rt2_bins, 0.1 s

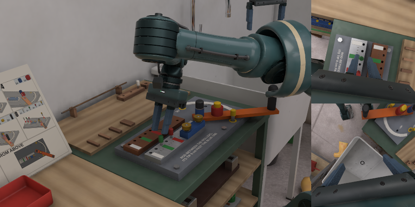R 480 1 265, 0 0 -100, 0 100 0, 110. L 213 473 71, -23 31 -92, 81 59 0, 25. Base. Camera -681 700 581, 88 -21 -42, -26 -97 -5

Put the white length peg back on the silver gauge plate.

0 128 128 128 128 128 128 0 141 127 129 126 128 117 196 128 128 128
